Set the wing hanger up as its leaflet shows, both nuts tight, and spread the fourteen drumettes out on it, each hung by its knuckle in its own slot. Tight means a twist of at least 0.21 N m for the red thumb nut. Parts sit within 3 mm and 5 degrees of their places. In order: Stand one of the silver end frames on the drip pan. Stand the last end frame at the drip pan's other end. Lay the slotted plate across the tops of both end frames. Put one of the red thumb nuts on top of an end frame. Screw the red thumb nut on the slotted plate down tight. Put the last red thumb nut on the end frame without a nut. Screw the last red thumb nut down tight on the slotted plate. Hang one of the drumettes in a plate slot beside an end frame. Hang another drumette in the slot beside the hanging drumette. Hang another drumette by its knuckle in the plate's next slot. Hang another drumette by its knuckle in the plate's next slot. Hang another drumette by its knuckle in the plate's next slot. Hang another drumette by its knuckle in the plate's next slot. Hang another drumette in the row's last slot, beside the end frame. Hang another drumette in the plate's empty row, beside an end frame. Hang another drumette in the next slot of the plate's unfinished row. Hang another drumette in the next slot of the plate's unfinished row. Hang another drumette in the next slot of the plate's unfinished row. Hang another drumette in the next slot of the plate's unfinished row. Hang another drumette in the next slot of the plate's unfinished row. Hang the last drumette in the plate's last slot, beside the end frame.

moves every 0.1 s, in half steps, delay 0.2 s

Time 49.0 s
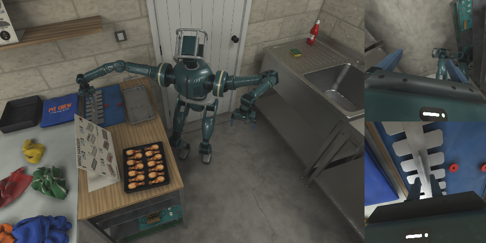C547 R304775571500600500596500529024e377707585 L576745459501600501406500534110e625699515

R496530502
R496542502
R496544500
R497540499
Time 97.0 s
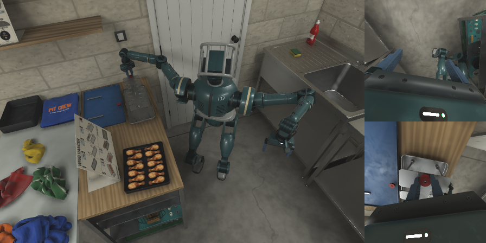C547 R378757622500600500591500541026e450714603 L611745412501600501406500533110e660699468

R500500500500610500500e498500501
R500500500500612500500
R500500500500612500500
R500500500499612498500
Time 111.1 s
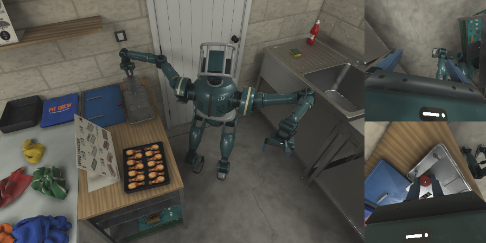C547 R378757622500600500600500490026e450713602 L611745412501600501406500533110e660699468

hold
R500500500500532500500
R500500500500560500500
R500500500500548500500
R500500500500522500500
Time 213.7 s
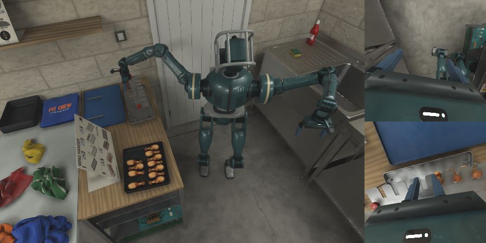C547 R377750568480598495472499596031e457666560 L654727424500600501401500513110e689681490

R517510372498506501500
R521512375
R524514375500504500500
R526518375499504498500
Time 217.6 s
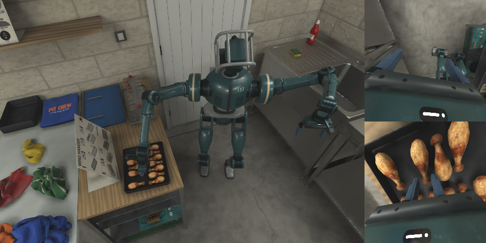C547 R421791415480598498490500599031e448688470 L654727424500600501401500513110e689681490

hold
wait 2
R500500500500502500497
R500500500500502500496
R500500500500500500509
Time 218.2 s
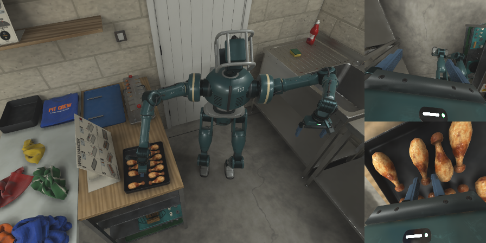C547 R421792415480598498490500599031e448688470 L654727424500600501401500513110e689681490

R500500500500500500497
hold
hold
R500500500500500500497
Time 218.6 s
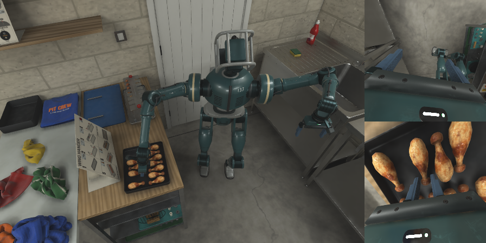C547 R421792415480598498490500600024e448688470 L654727424500600501401500513110e689681490

hold
R500500500500500500496
R500500500500500500509
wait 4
R498482501
R496462500
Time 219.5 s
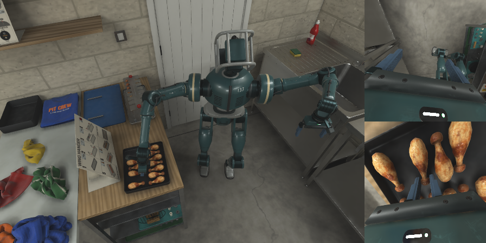C547 R421792415480598498491500600023e448688470 L654727424500600501401500513110e689681490

R488442499
R480430501
R467416506
R459408517502498499500
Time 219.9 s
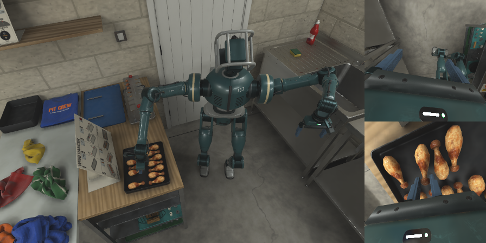C547 R419780414480598498490500600023e447682474 L654727424500600501401500513110e689681490

R459410548503494496500
R465418581502492495500
R465444608503492492500e460478619
R462470618503492492500e462496623
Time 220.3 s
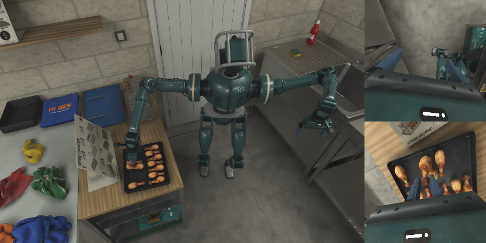C547 R410761424482598498487500599023e442674489 L654727424500600501401500513110e689681490

R462492623503492492500e471506618
R463500625504492491500e484506609
R465502624504492491500e497502598
R463500625504492491500e506494587
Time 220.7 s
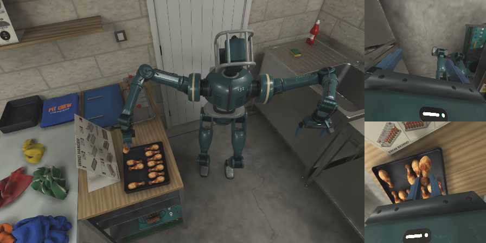C547 R403757450488599498481500598023e436674515 L653727424500600501401500513110e689681490

R461500626503490492500
R462498627503492492500
R462500627504492494500
R459498627504492494500
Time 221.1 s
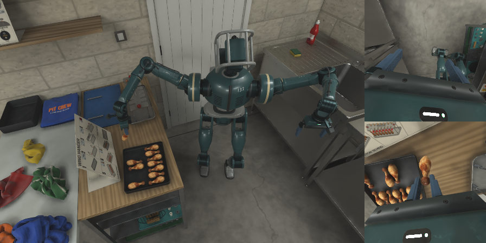C547 R395757476495600498474501597023e438673533 L654727424500600501401500513110e689681490

R459498627504494494500
R461498626502496495500
R461498626
R463498625
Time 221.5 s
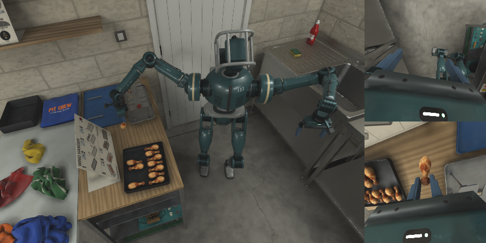C547 R386757503500600499470501595023e442672544 L654727424500600501401500513110e689681490

R462498623
R462498623
R460498624
R462498623
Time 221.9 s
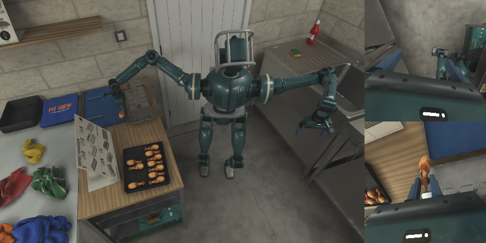C547 R378757529500600499469501595023e445675552 L654727424500600501401500513110e689681490

R466500614
R470500603
R482500588
R494498575
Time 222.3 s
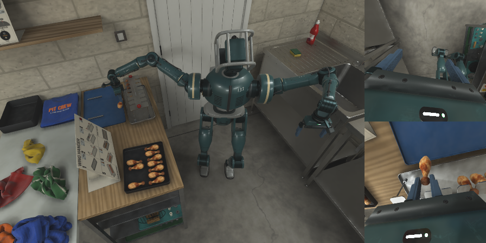C547 R371756554500600499469501595023e444682557 L654727424500600501401500513110e689681490

R502498557
R504500538
R503500519
R501500506
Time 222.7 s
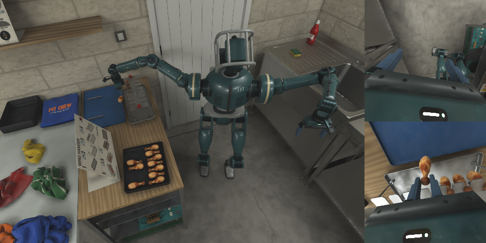C547 R371756567500600500469500595023e444686559 L654727424500600501401500513110e689681490

hold
hold
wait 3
R511498503
R525498510
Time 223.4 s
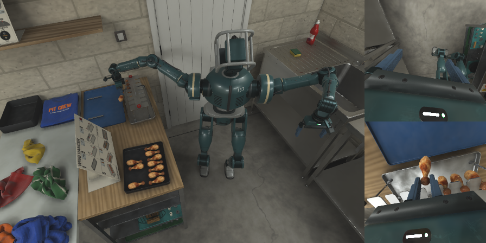C547 R371756568500600500469500595023e444686559 L654727424500600501401500513110e689681490

R536498513e533480530
R541500515
R540500513
R538500512
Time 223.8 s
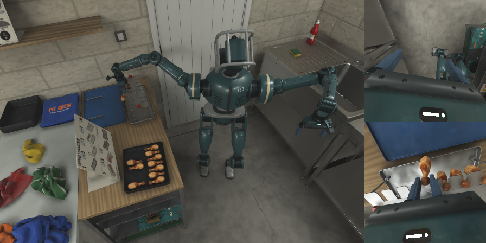C547 R377756570500600500469500595023e450682565 L654727424500600501401500513110e689681490

R531500511
R522500509
R511506503
R503510501
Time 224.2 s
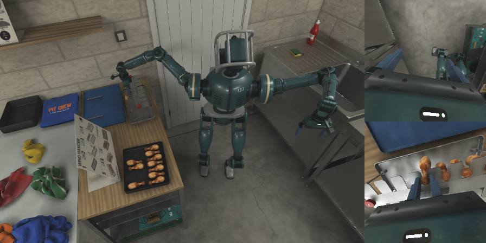C547 R384756573500600500469500595023e456678568 L654727424500600501401500513110e689681490

R500508500
R500506500500498500515
R500506500500498500508
R499504498
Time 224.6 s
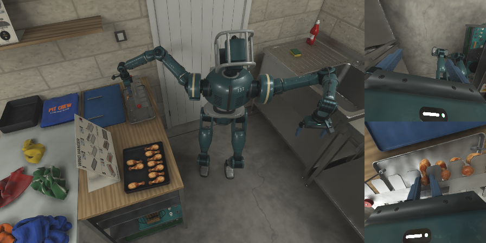C547 R384757573500600500469500595026e456678569 L654727424500600501401500513110e689681490

hold
R500500500500500500497
hold
R500500500500500500497
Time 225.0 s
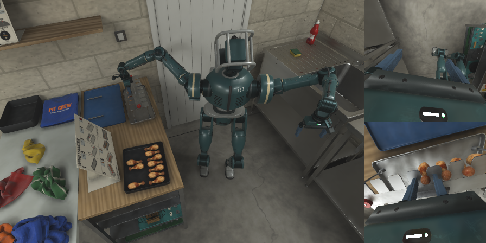C547 R384758573500600500469500595035e456678569 L654727424500600501401500513110e689681490

hold
hold
hold
R500500500500500500497
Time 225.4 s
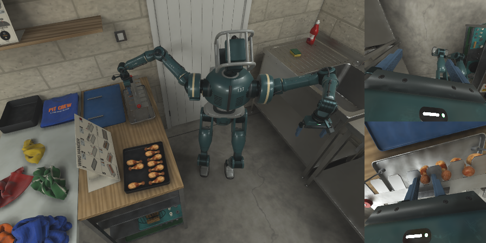C547 R385758573500600500469500595032e456678569 L654727424500600501401500513110e689681490

R500500500500500500496
hold
R500500500500500500497
hold
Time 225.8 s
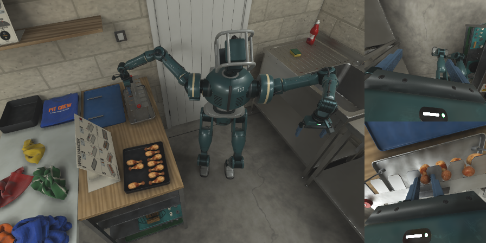C547 R384758573500600500469500595028e456678569 L654727424500600501401500513110e689681490

R500500500500500500497
hold
hold
hold
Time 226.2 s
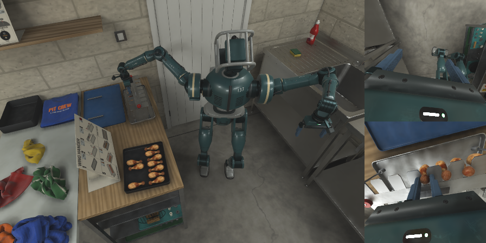C547 R384758573500600500469500595023e456678569 L654727424500600501401500513110e689681490

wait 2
R503500501
hold
R503500501
R503500501500500500508
hold
R500500500
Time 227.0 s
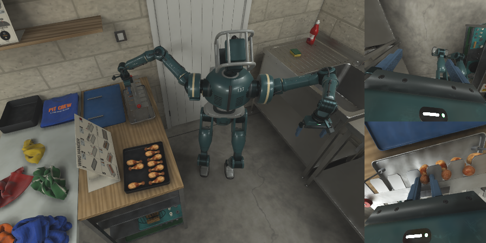C547 R385758573500600500469500595027e456678569 L654727424500600501401500513110e689681490

hold
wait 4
R495486498
R490470498
R489462497
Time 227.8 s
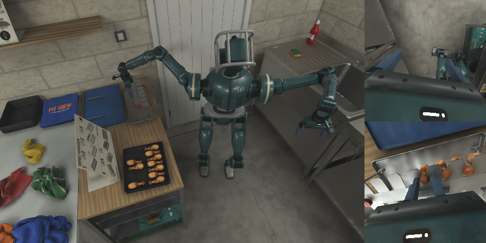C547 R385758573500600500469500595031e456678569 L654727424500600501401500513110e689681490

R491466496
R494480496
R497494499
hold
